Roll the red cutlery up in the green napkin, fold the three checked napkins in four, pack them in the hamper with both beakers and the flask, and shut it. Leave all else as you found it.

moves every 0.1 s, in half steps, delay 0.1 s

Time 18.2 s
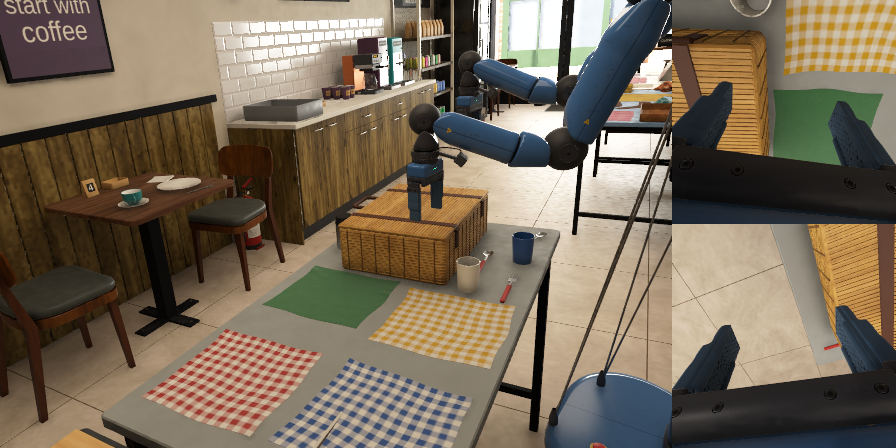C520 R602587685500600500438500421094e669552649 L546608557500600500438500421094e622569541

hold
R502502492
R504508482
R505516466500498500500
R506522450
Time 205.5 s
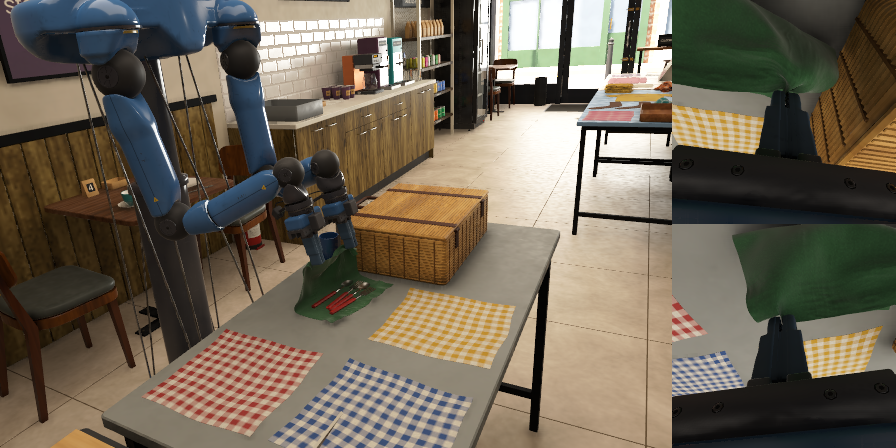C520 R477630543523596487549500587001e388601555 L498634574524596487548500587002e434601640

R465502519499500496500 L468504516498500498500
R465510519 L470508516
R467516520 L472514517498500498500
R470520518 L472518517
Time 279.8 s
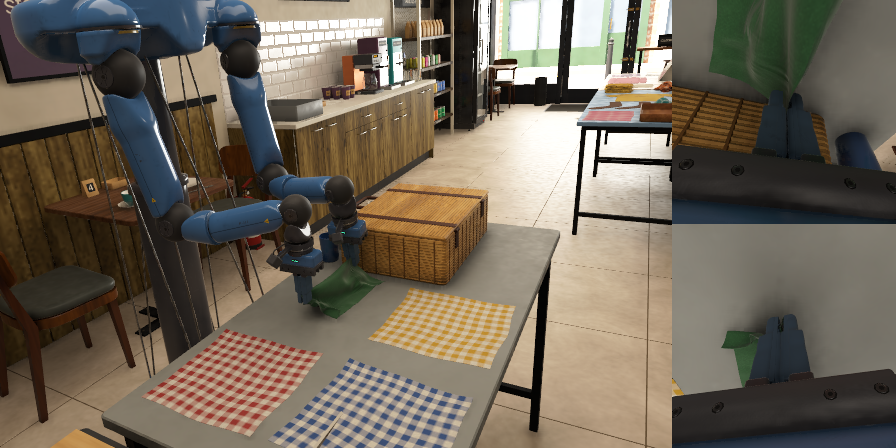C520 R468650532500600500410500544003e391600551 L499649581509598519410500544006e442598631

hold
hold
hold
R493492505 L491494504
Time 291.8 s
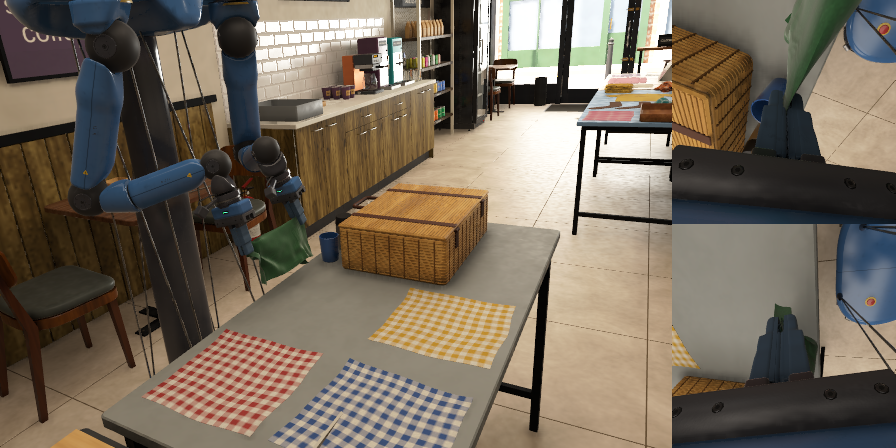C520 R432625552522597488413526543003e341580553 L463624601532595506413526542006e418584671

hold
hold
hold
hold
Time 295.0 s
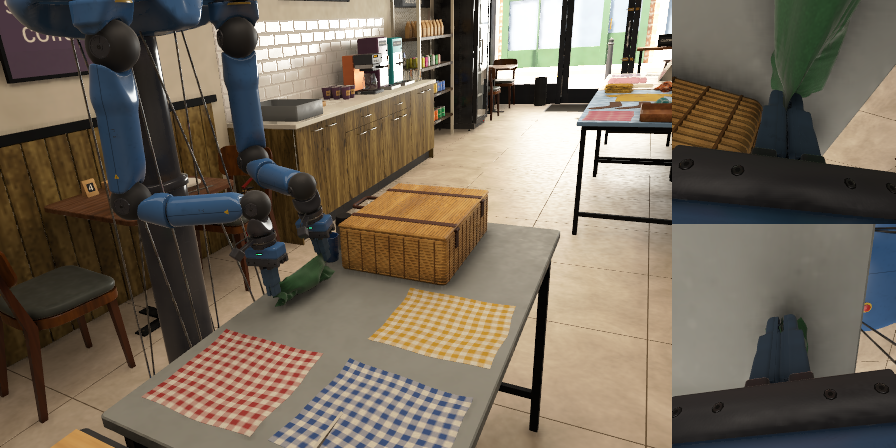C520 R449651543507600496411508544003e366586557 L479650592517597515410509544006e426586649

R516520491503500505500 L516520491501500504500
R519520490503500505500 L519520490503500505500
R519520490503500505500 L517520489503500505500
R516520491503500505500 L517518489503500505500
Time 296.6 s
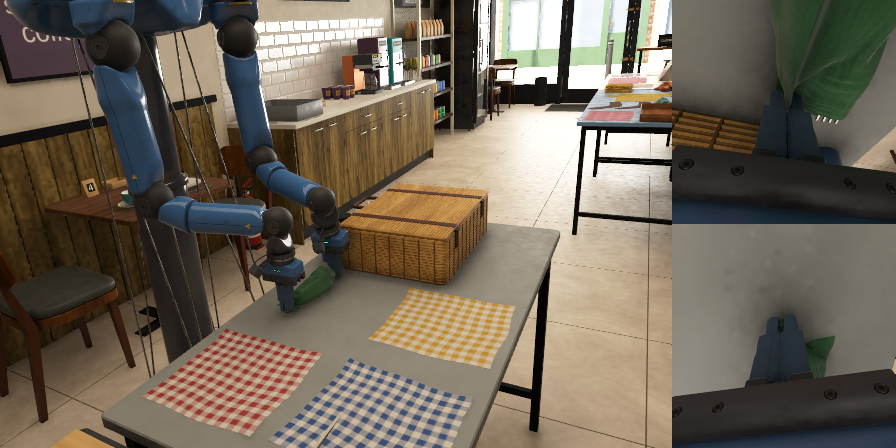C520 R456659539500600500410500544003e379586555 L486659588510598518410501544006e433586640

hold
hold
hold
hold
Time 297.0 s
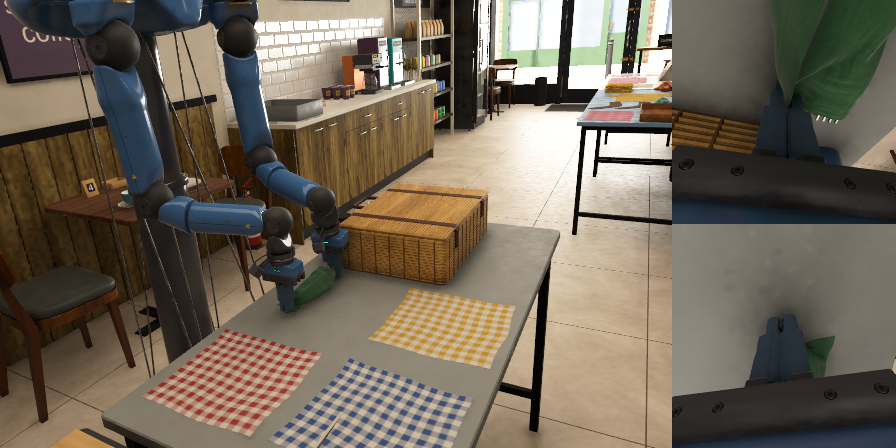C520 R456659539500600500410500544003e379586555 L486659588510598518410501544006e433586640

hold
hold
hold
hold
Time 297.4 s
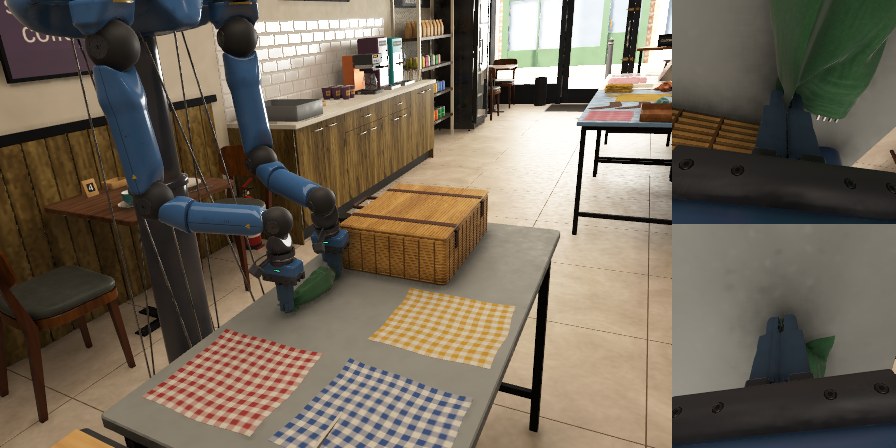C520 R455659539500600500410500544003e379586555 L486659588510598518410501544006e433586640

hold
hold
hold
hold
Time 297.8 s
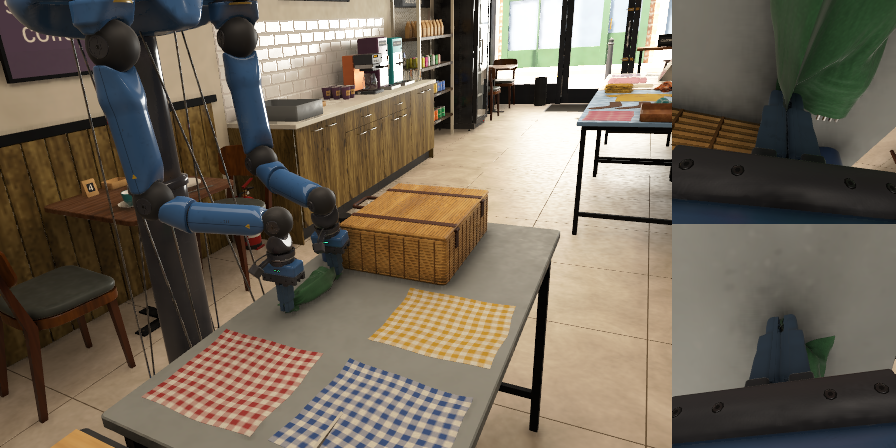C520 R455659539500600500410500544003e379586555 L486658588510598518410501544006e433586640

hold
hold
hold
hold
hold
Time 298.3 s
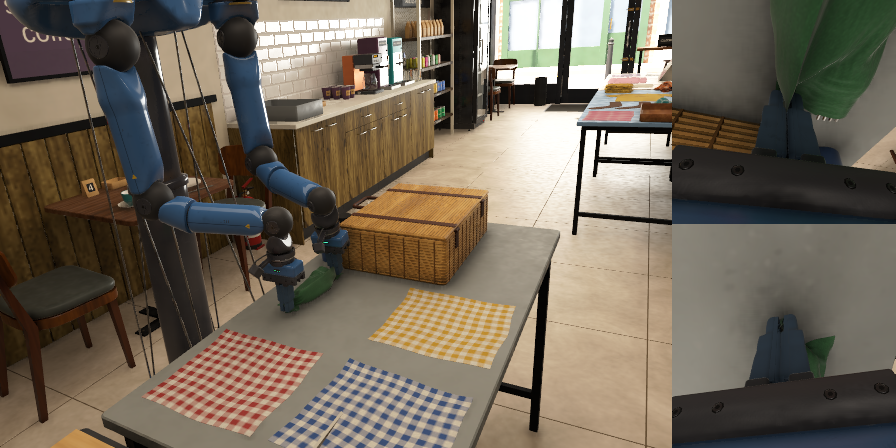C520 R456659539500600500410500544003e379586555 L486659588510598518410501544006e433586640

hold
hold
hold
hold
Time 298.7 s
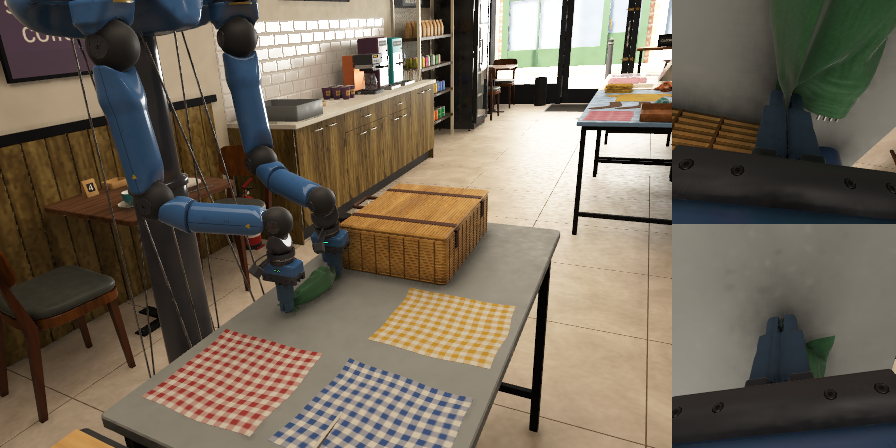C520 R456659539500600500410500544003e379586555 L486659588510598518410501544006e433586640

hold
hold
hold
hold
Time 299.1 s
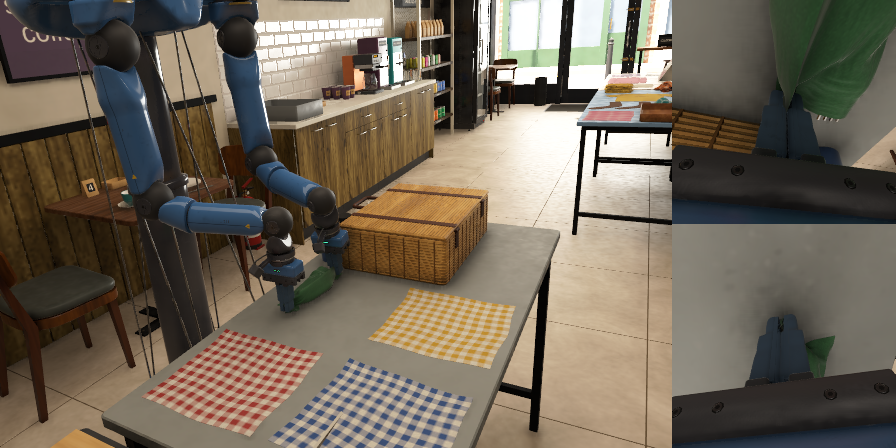C520 R456659539500600500410500544003e379586555 L486659588510598518410501544006e433586640

hold
hold
hold
hold
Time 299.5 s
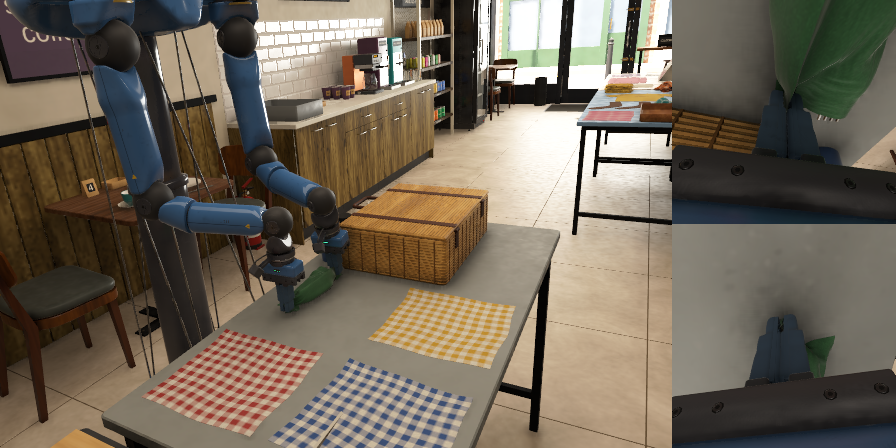C520 R456659539500600500410500544003e379586555 L487659588510598518410501544006e433586640

hold
hold
hold
hold
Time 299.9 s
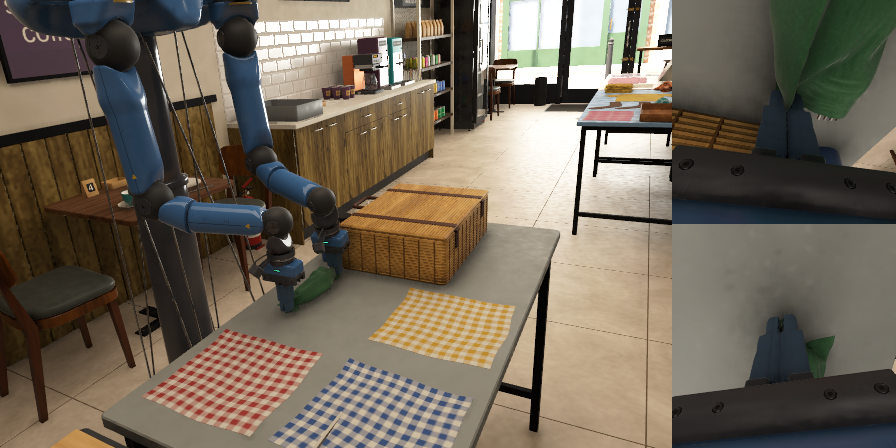C520 R455659539500600500410500544003e379586555 L486658588510598518410501544006e433586640

hold
hold
hold
hold
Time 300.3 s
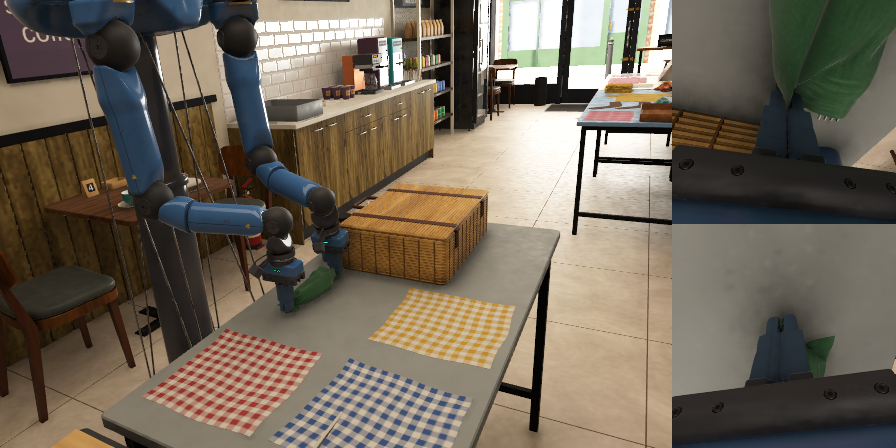C520 R456659539500600500410500544003e379586555 L487658588510598518410501544006e433586640

hold
hold
hold
hold
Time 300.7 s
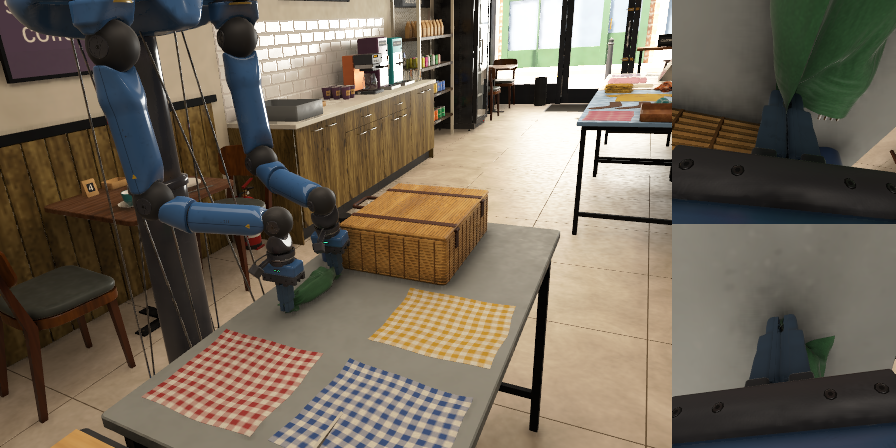C520 R456659539500600500410500544003e379586555 L487658588510598518410501544006e433586640

hold
hold
hold
hold
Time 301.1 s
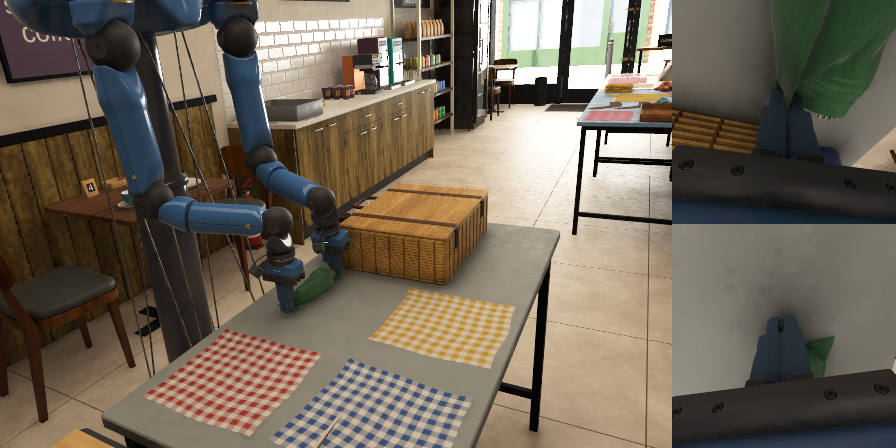C520 R456659539500600500410500544003e379586555 L486659588510598518410501544006e433586640

hold
R498492500 L498490502
R496484501 L495480503
R493480505 L491478504
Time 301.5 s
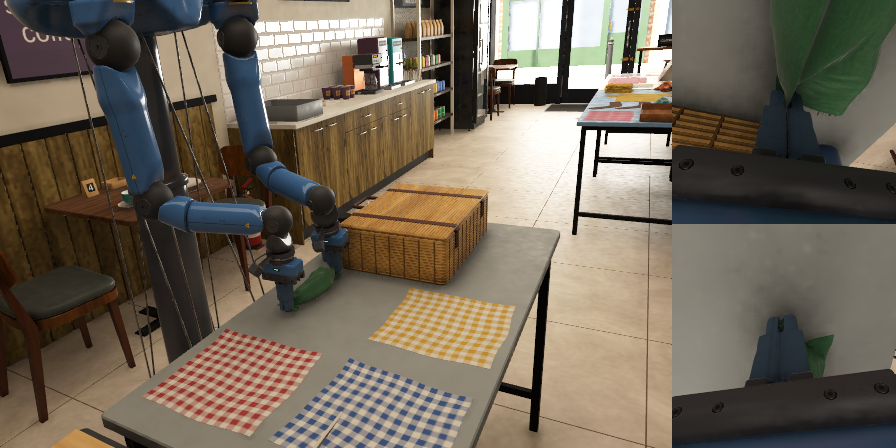C520 R455658539500600500410500544003e378586555 L486657588510598518410501544006e433586640

R492478507 L489478506
R489480506 L486480509
R486484507 L484482509
R486486509 L479486510
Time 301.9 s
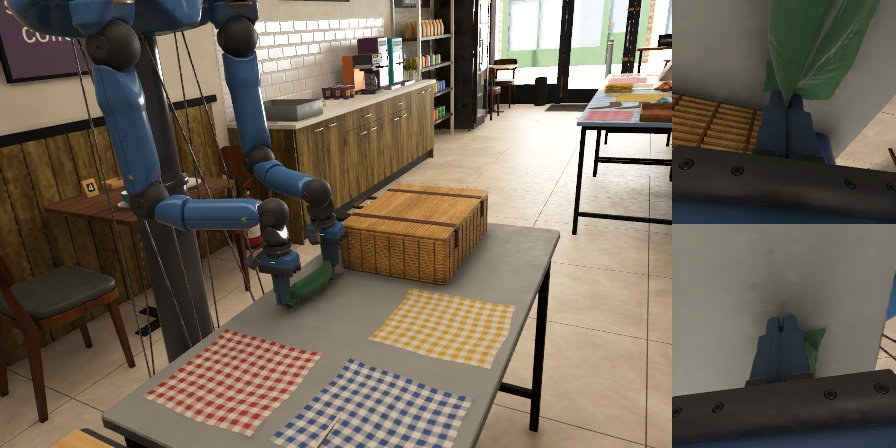C520 R453654540500600500410500544003e376586555 L484652590510598518410501544006e431586643

R484486509 L479488510
R482490508 L479490512
R481492510 L479494514
R479496512 L477496513
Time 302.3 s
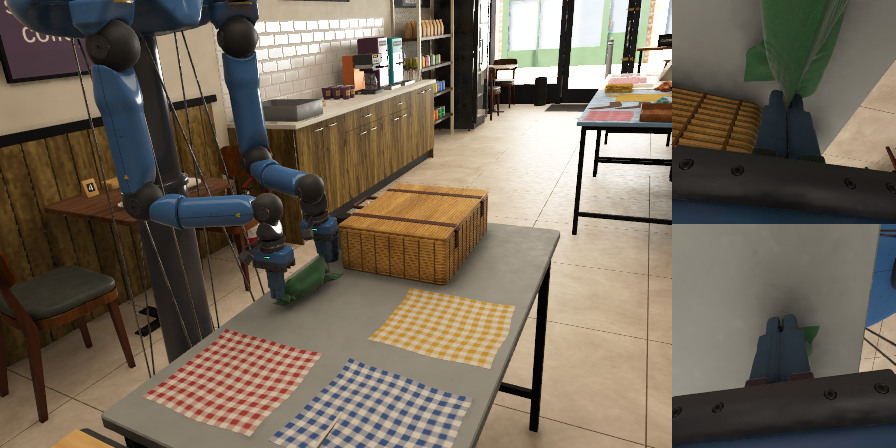C520 R450651542500600500410500544003e372586556 L479650592510598518410501544006e428586646

R479498512 L477500513
R481500510 L477502512502500502500
R479504510 L477504512
R481508510 L479508512
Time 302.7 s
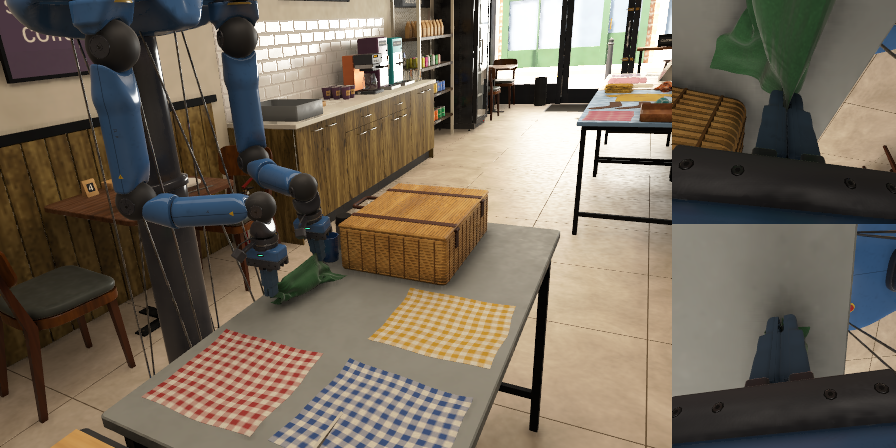C520 R444651545500600500410500544003e366586557 L473650595509598519410500544005e425586651

R481510510 L479510512
R484512509 L481512512
R486514509 L483516511
R488518508 L484520507
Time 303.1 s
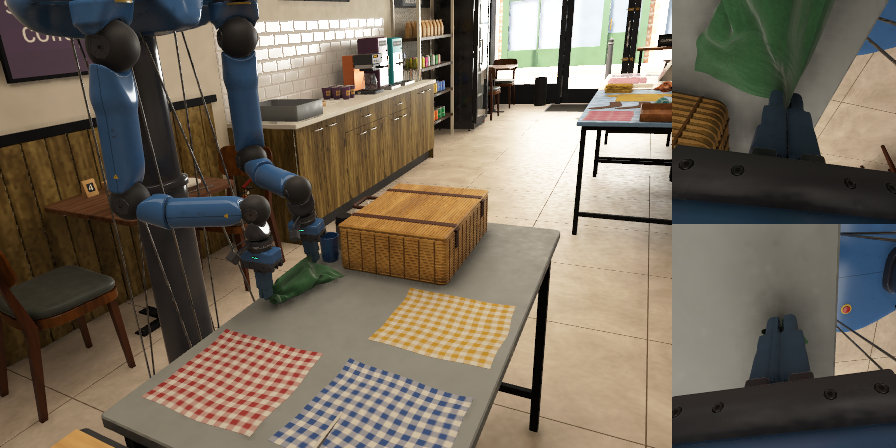C520 R441653547500600500410500544003e363586557 L470653598509598519410500544006e423586654

R491520504 L487520505
R493520503 L491520504
R495516503 L495518503
R498508502 L498510502
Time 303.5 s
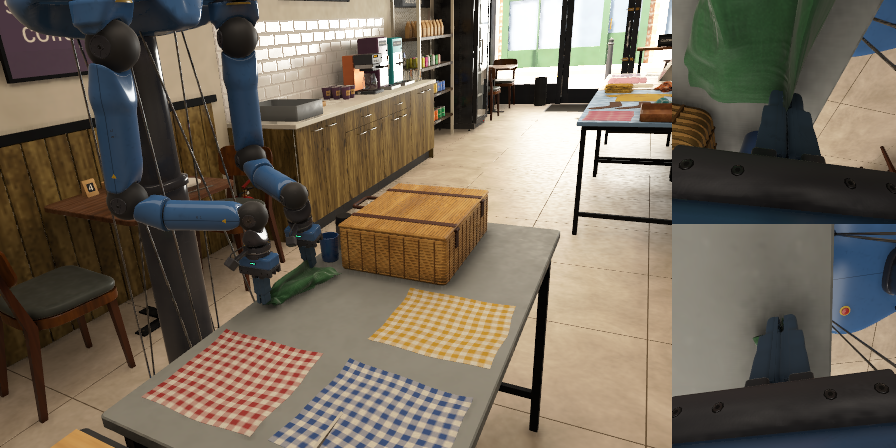C520 R440658548500600500410500544003e361586557 L467657599509598519410500544006e422586656

L500504502
hold
hold
hold
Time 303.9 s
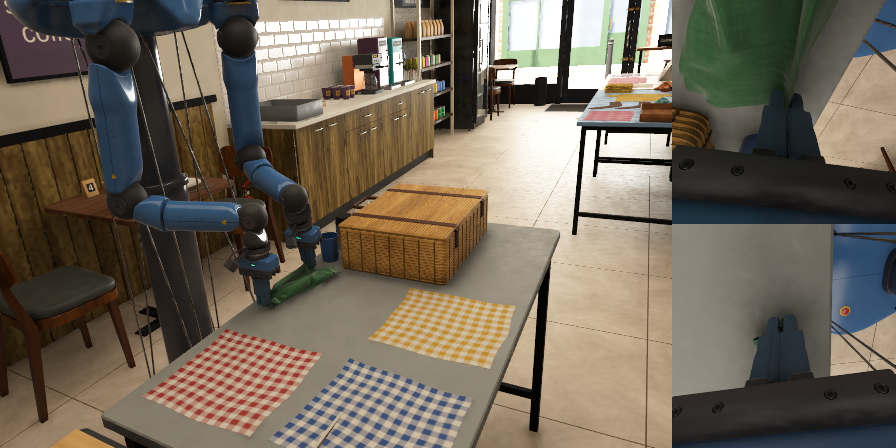C520 R439658548500600500410500544003e361586557 L467658599509598519410500544006e422586656

hold
hold
hold
hold
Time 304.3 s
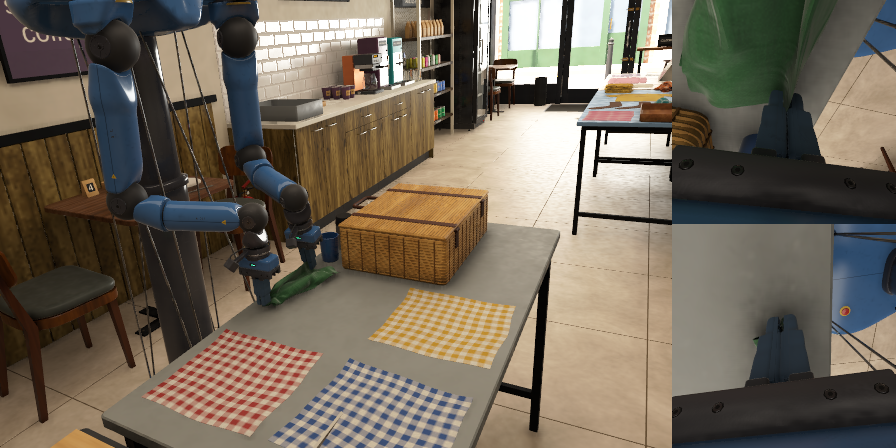C520 R439658548500600500410500544003e361586557 L467658599509598519410500544006e422586656

hold
hold
hold
hold
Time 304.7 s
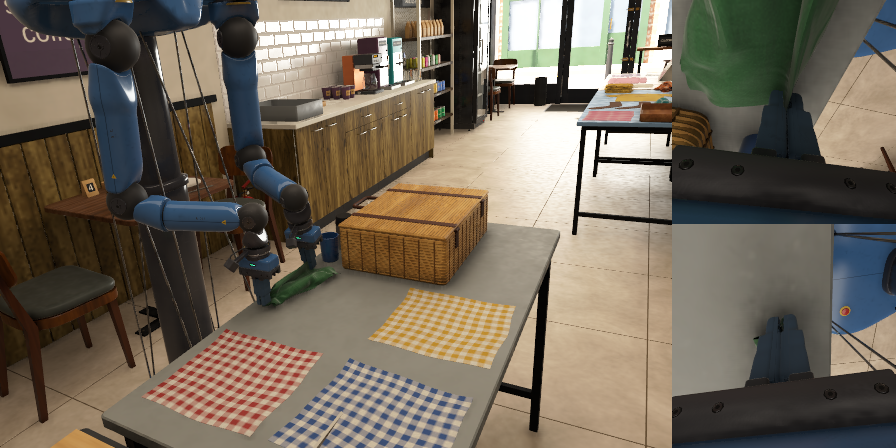C520 R439658548500600500410500544003e361586557 L467658599509598519410500544006e422586656

hold
hold
hold
hold
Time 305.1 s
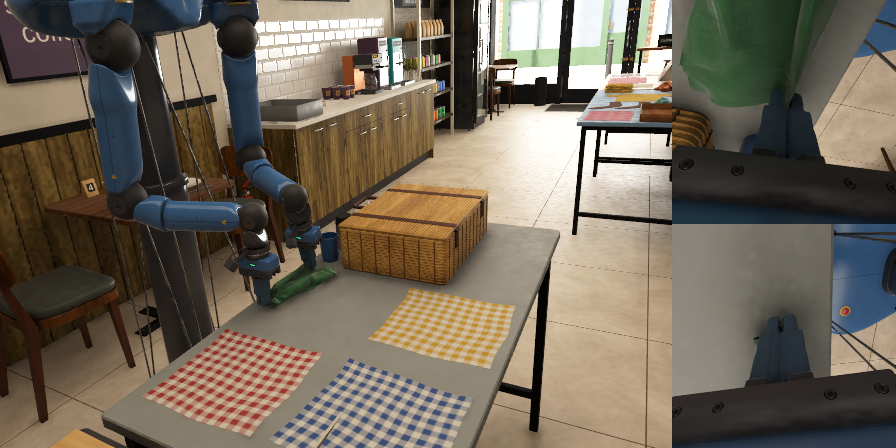C520 R439658548500600500410500544003e361586557 L467658599510598519410500544006e422586656

hold
hold
hold
hold
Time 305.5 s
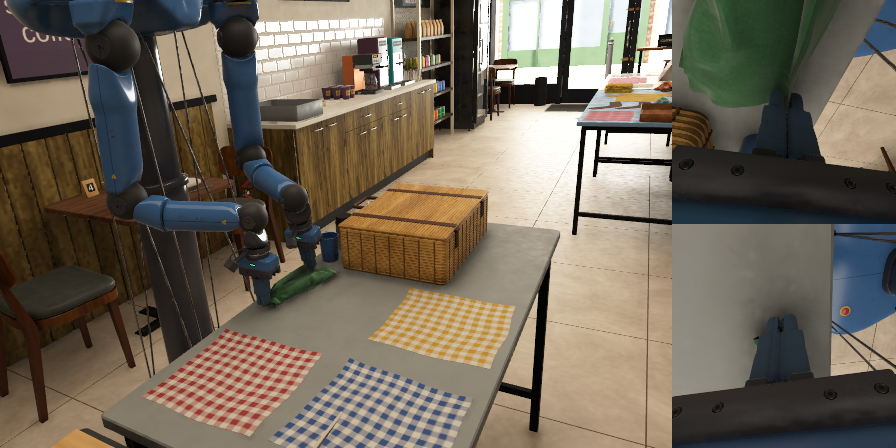C520 R439658548500600500410500544003e361586557 L467658599509598519410500544006e422586656

hold
hold
hold
hold
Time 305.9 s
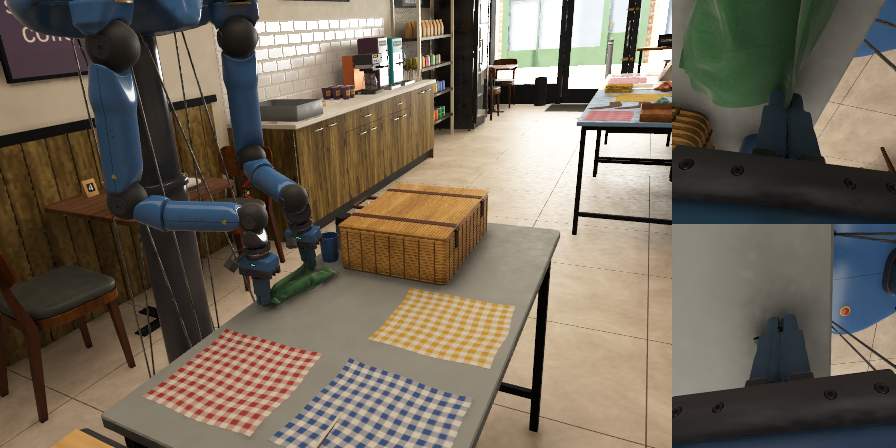C520 R439658548500600500410500544003e361586557 L467658599509598519410500544006e422586656

hold
hold
hold
hold
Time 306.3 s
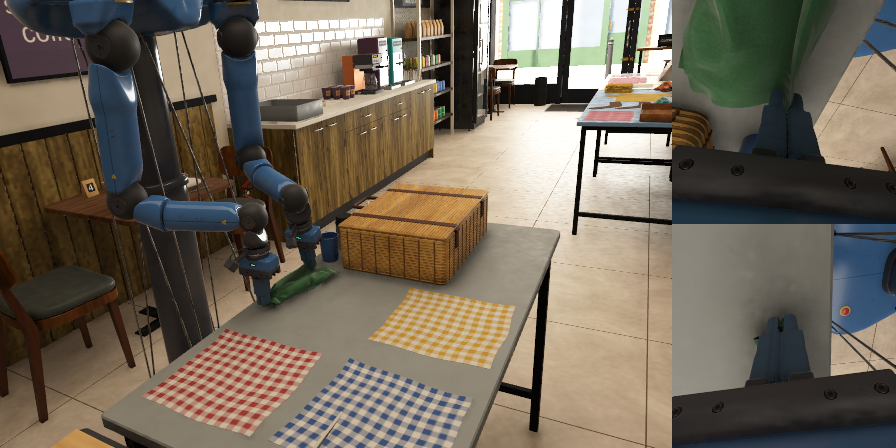C520 R439658548500600500410500544003e361586557 L467658599509598519410500544006e422586656

hold
hold
hold
hold
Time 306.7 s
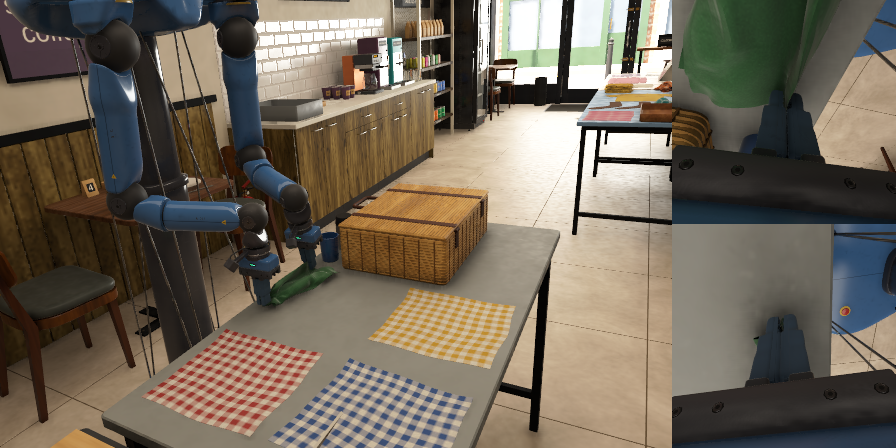C520 R439658548500600500410500544003e361586557 L467658599509598519410500544005e422586656

hold
hold
R500502500500500500519 L500500500500500500516
hold
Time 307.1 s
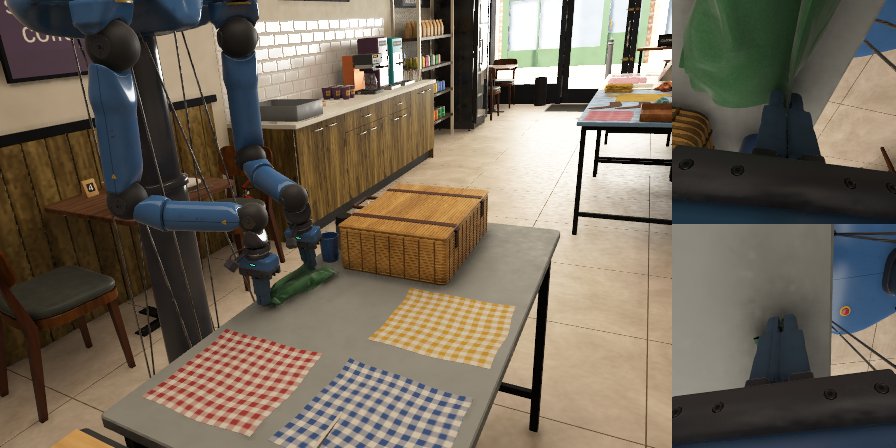C520 R439658548500600500410500544003e361586557 L467658599509598519410500544006e422586656

R500500500
hold
hold
hold
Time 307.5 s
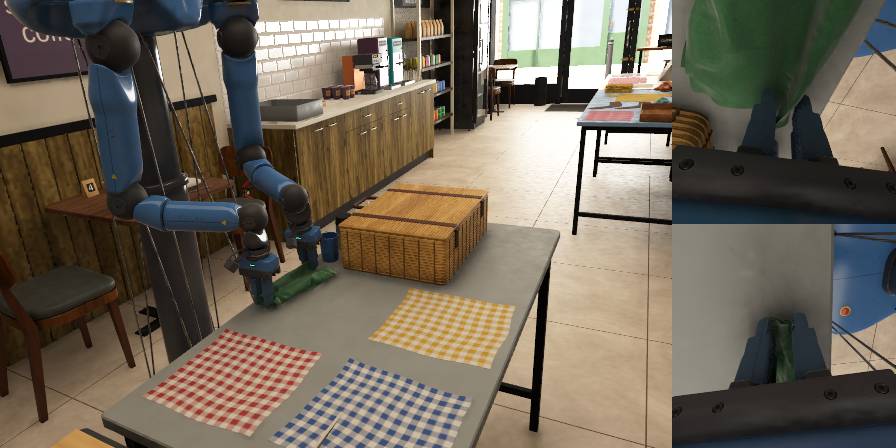C520 R439659548500600500410500544022e361586557 L467658599509598519410500544022e422586656

hold
hold
hold
hold
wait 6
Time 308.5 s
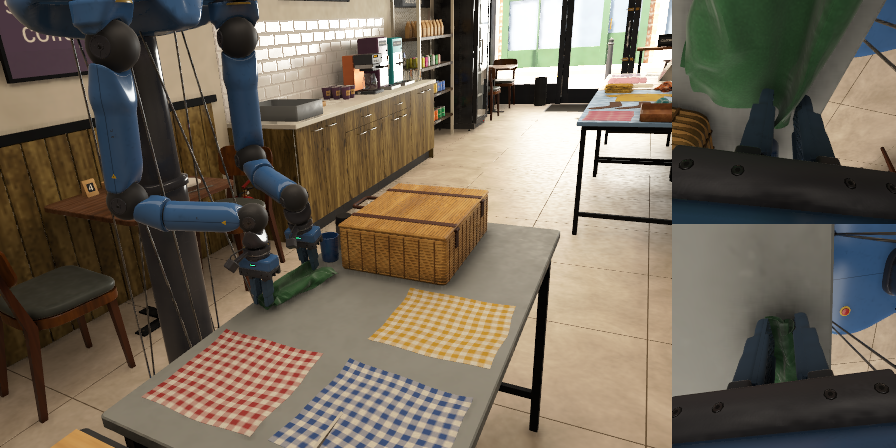C520 R439659548500600500410500544022e361586557 L467658599509598519410500544022e422586656

hold
hold
hold
hold
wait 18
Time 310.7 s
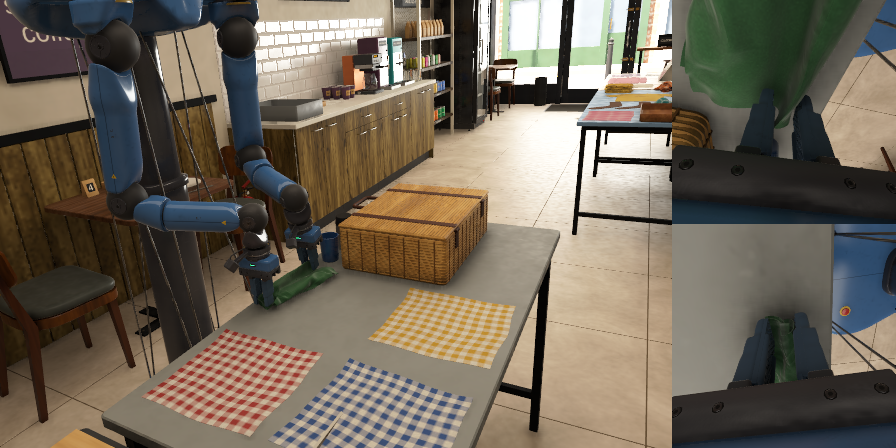C520 R439659548500600500410500544022e361586557 L467658599509598519410500544022e422586656

hold
hold
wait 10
R500498500 L500498500
R500490500 L500490500
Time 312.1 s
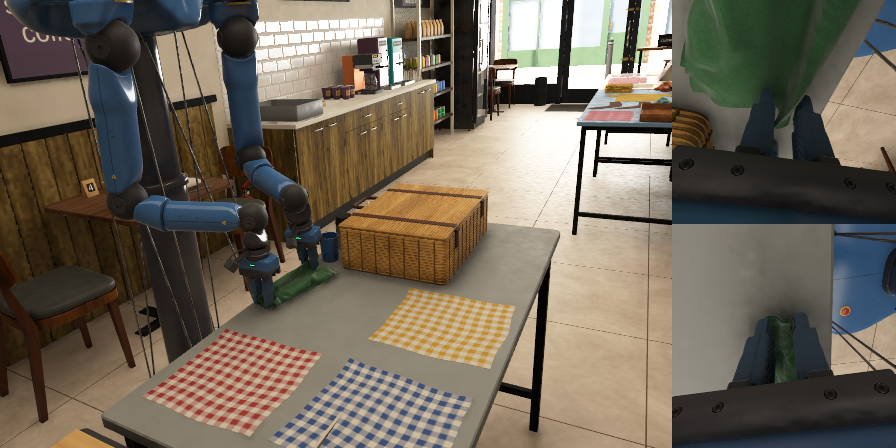C520 R439659548500600500410500544022e361586557 L467658599509598519410500544022e422586656

R498478500500500500503 L498478500500500500503
R498466500 L498464498
R500454498500500500504 L498454498500500500505
R506448493 L504448491498500500500
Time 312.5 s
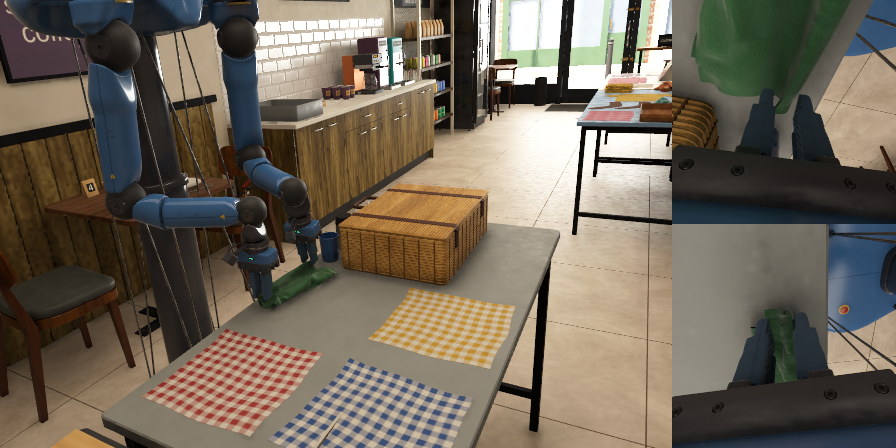C520 R439653548500600500410500544023e361586557 L467652599509598519410500544022e422586657

R513446486500502500503 L512446482496500501507
R530446476 L522448466495502503500
R544450464500502500500 L533450452493504505500
R552454458 L539452443491504506500
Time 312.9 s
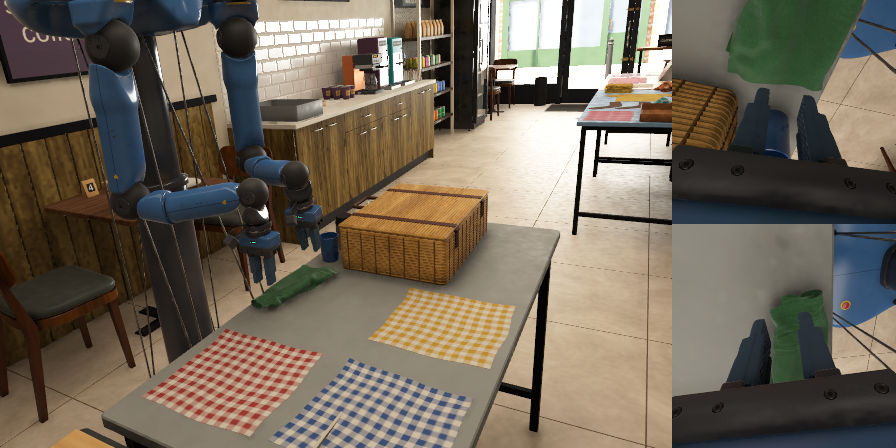C520 R445639543500600500411500545029e367586557 L471639592508599514411501545029e425587651

R552454456500504502504 L540456439489502506504
R552454456 L539456441489502506500
R552454458500502500500 L539454443489504506500
R547458463500504500500 L534458448489504506500
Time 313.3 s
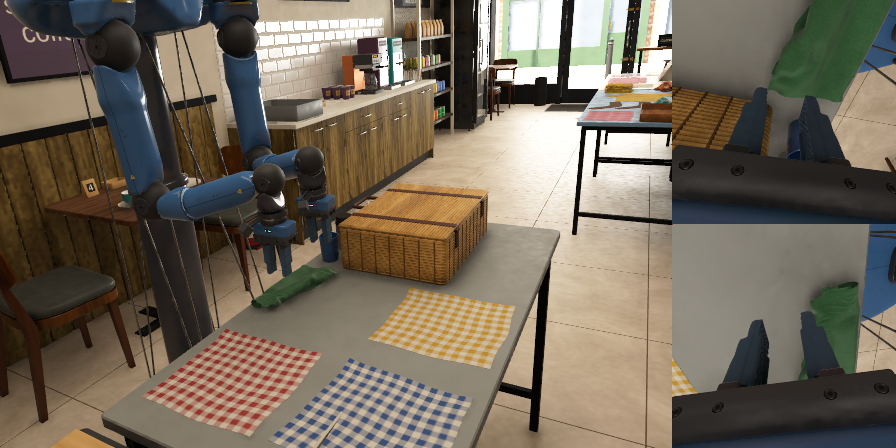C520 R456631534500600500412500547033e378586555 L479630580504600506412500547033e431586642

R539464469500504500503 L528466455491502504503
R530474476 L524474466495500503500
R520482484 L515482479496502501500
R510490492 L506490489
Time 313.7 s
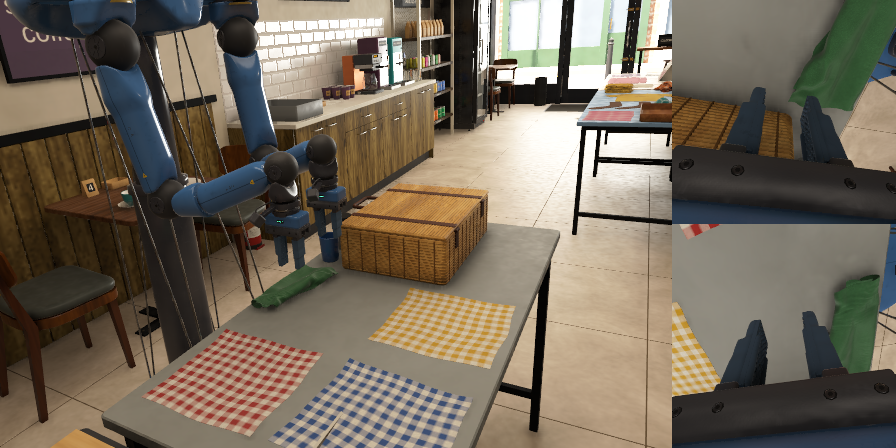C520 R464624528499600500413499549036e389585551 L485623571501600501412500548036e438584633

hold
hold
hold
R497508505 L500508508504500499500
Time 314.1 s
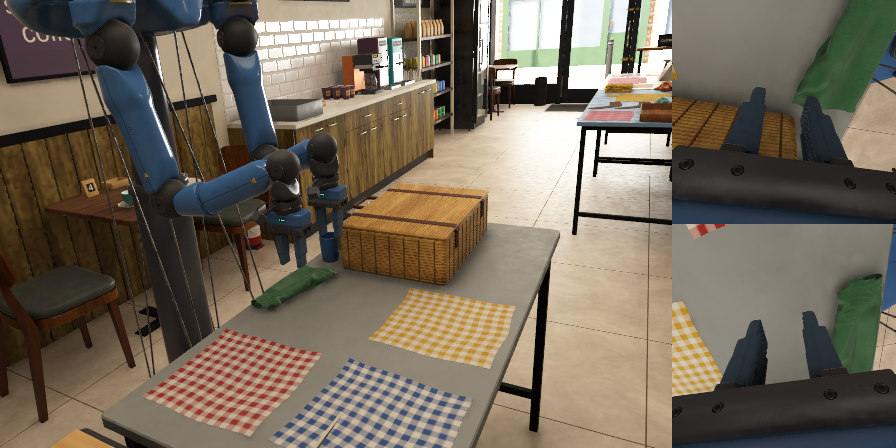C520 R464623527500600500413499549036e391585550 L485623570501600500413501549036e439584632

R492518510 L501518516507500497497
R484530519 L498530528511500494500
R480538526500500500497 L496538538516500491500
R477544530500500500497 L496544546519500490500
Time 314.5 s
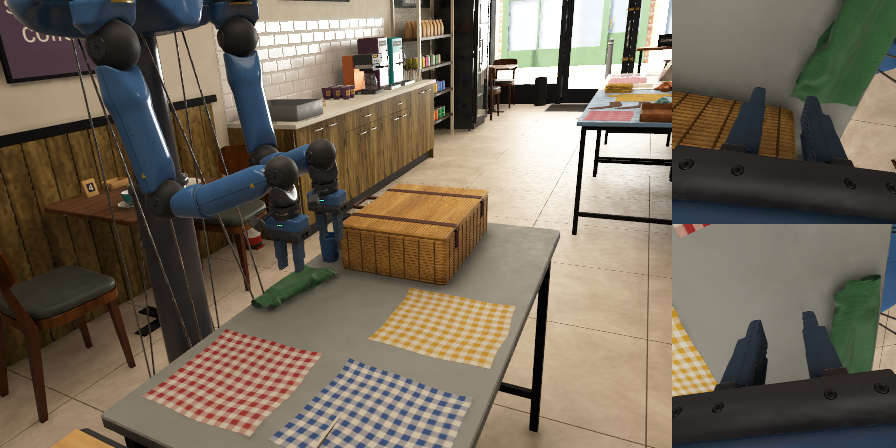C520 R462628530499600500413499549036e388585551 L485628575504600507413500549036e437584634

R475546530 L498548549519500488500
R475546530 L498552547519500488497
R475548530 L502550541516500491500
R475548530 L503548533511500494500
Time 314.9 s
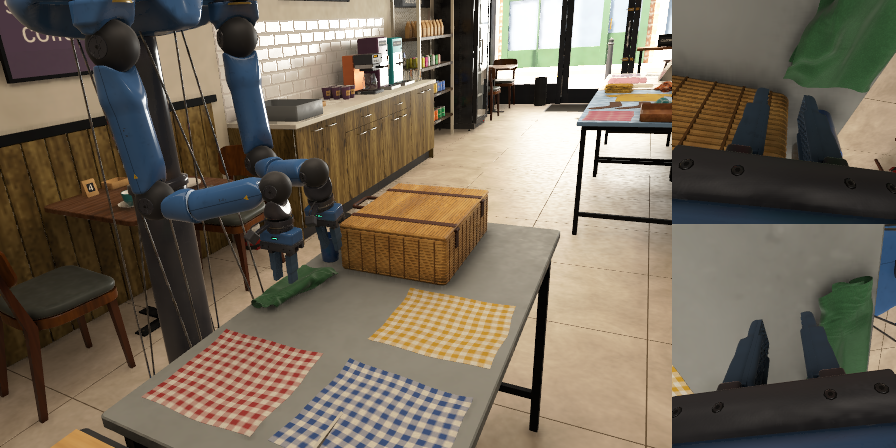C520 R457638537499600500413499549033e380586554 L485639585512597521413501549030e433585638

R475546530 L503544523507498495500
R478544528 L503540515
R481538524 L504536511
R486528517 L503530507
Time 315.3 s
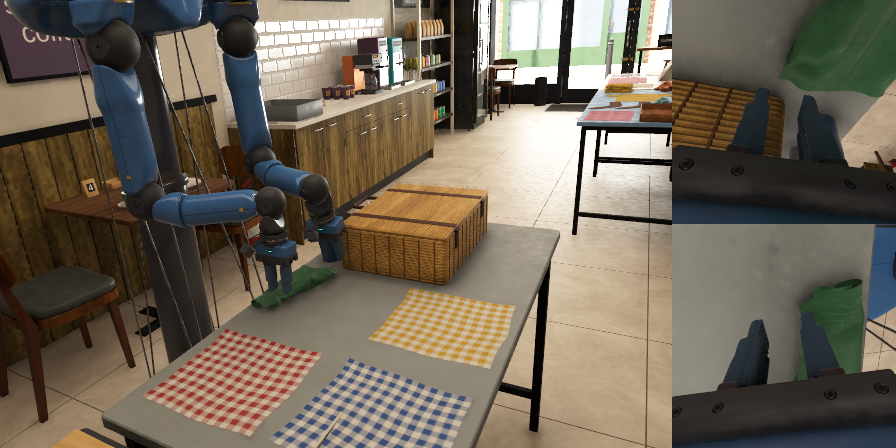C520 R451649543499600500413499549033e374587556 L486649590515596526412501548030e432586640

R491518512 L503522505
R495508505
R498502502 L500502500
hold
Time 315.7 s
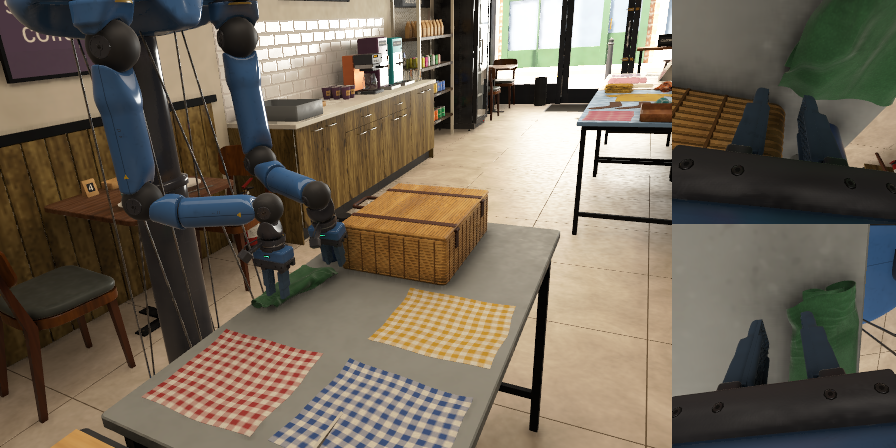C520 R450652545499600500413499549033e371586556 L486653591515596525412501548030e432586641

hold
R502508500
R504520499
R504526499
R505528497
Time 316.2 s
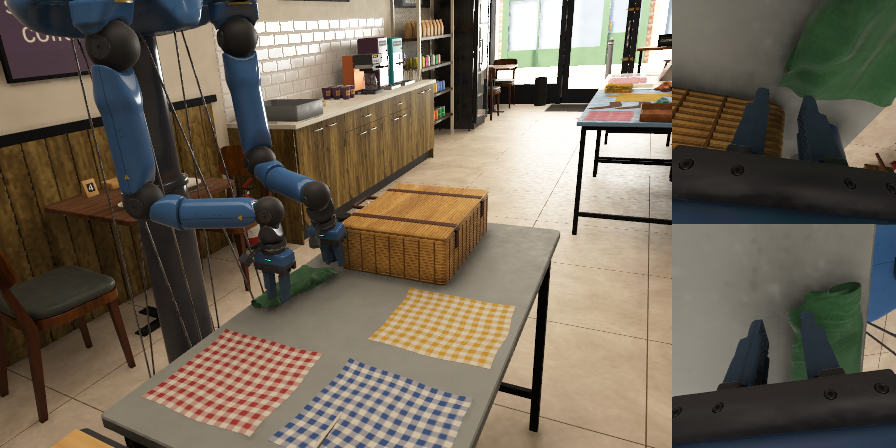C520 R450656545499600500413499549033e372587556 L486652591515596525412501548030e432586641

R504526499
R502522500
R500516500
R500512500
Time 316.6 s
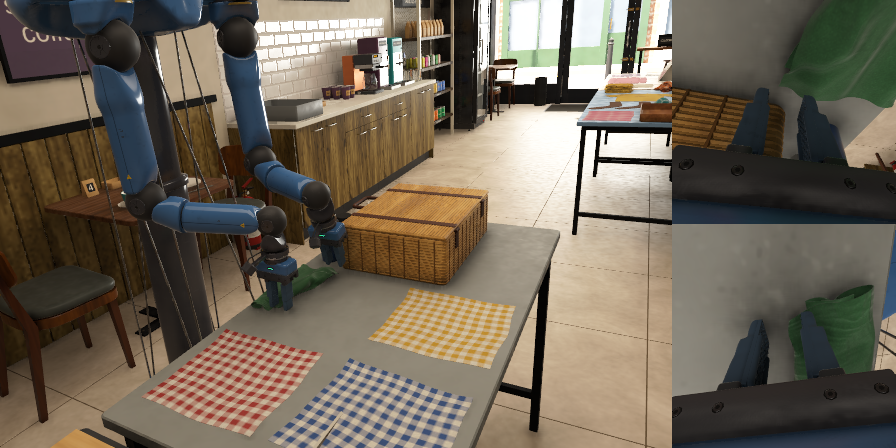C520 R451661545499600500413499549033e373587556 L486652591515596525412501548030e432586641

hold
hold
hold
hold
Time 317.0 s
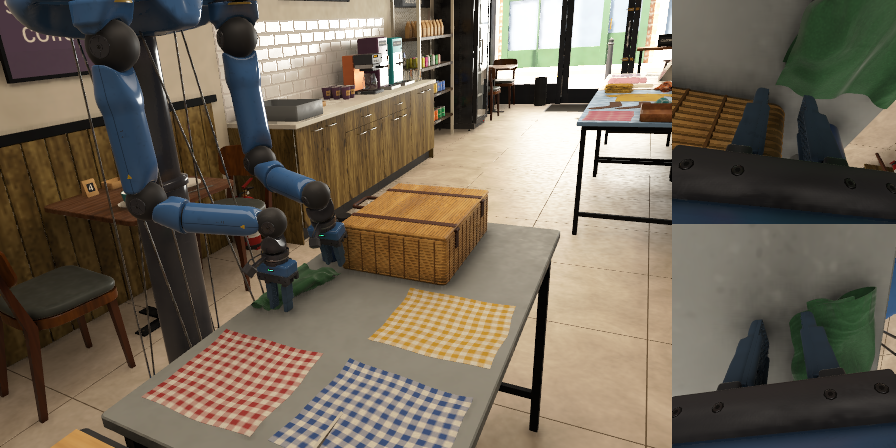C520 R451661545499600500413499549033e374586556 L486652591515596525412501548030e432586641

R503504497 L502502500
R507504495 L502504500
R509504494 L502506500
R512504492 L502508498
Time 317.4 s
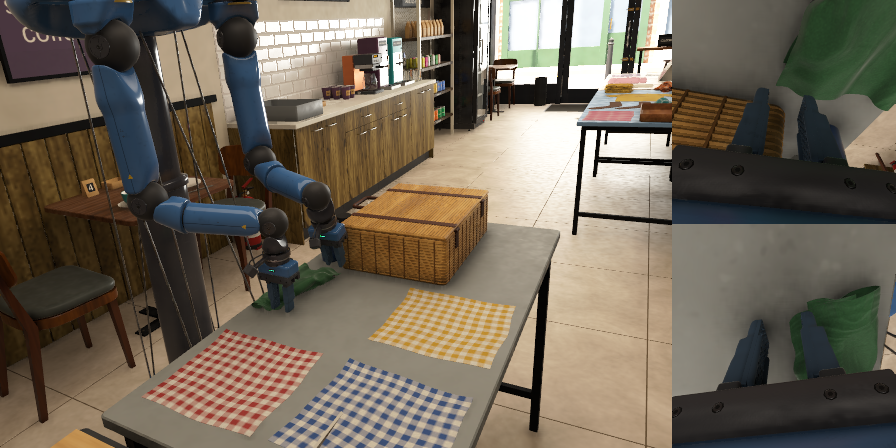C520 R452661545499600501413499549034e375586556 L486653591515596525412501548030e432586640

R514504491 L504508499
R512504492 L504508499
R509504494 L502508500
R509502494 L502508500
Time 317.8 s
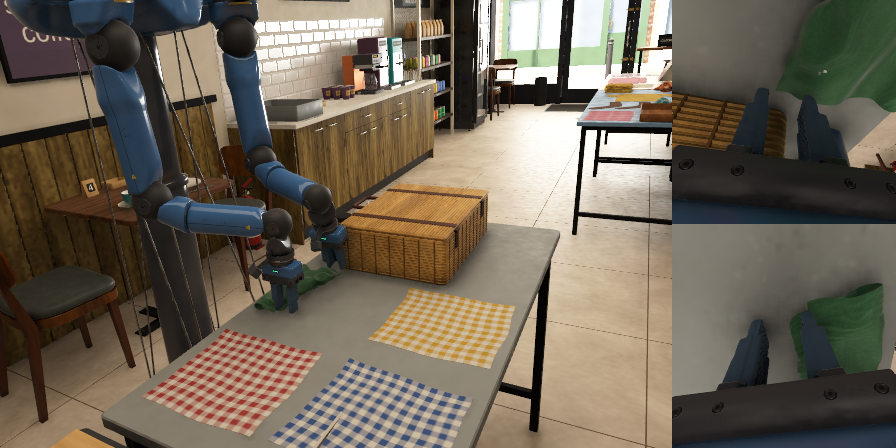C520 R455661543499600501413499549034e378586555 L487655591515596525412501548030e433586640

R505496497 L504508499
R498490500 L504508499
R491488504 L502506500
R486486507 L500504500
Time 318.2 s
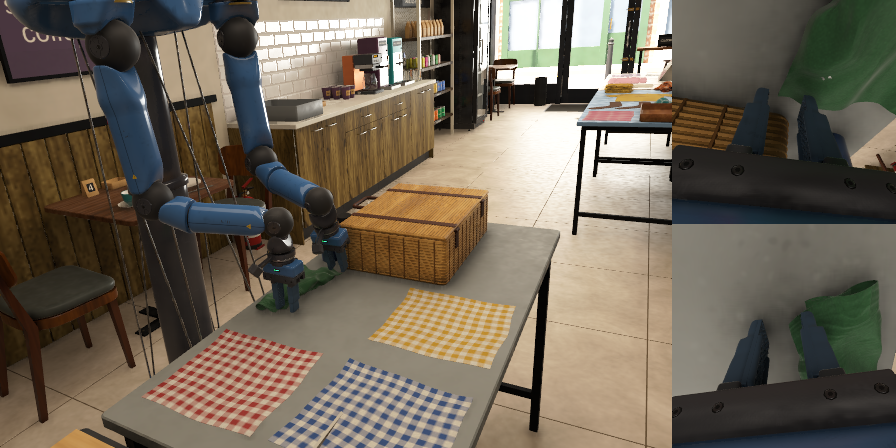C520 R455660543499600500413499549033e377586555 L488657591515596525412501548030e433586639

R483492511 L500504500
R484498509 L502504500
R491500504
hold
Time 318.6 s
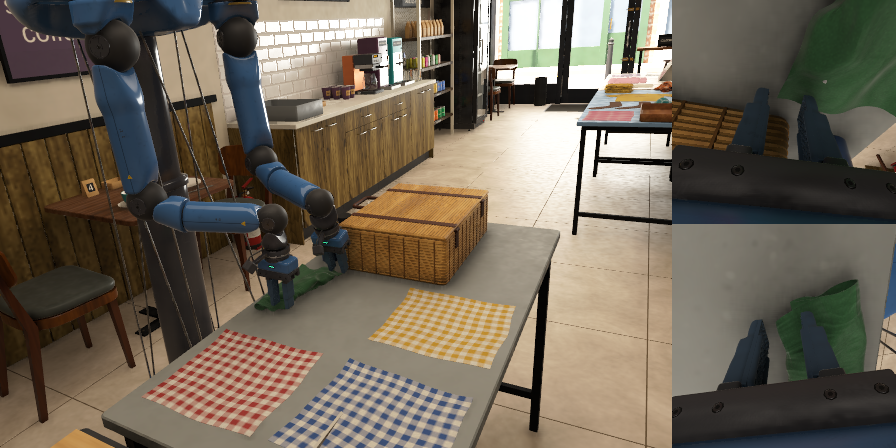C520 R452659545500600500413499549033e374587556 L488658591515596525412501548030e433585639

hold
R506502501 L500504498
R512504501 L502508498
R512506501 L502508498
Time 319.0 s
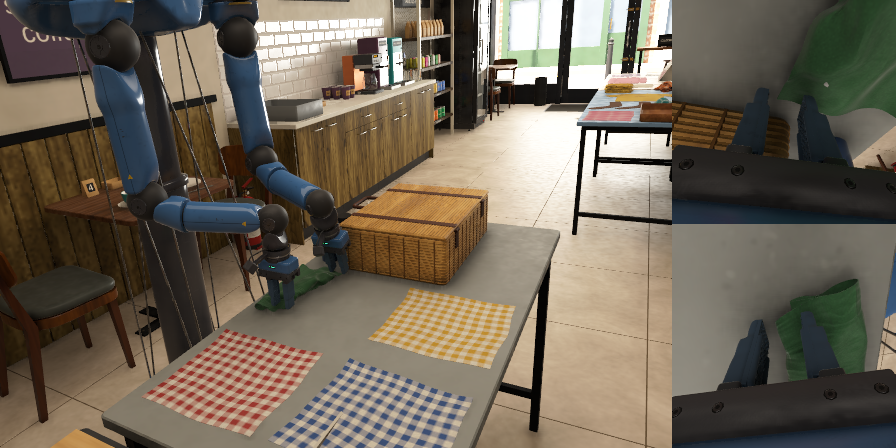C520 R452659545499600500413499549033e374586556 L488659590515596525412501548030e434585639

R508510502 L502508500
R504512501 L502508500
R500510500 L502506498
R498506500 L502504498
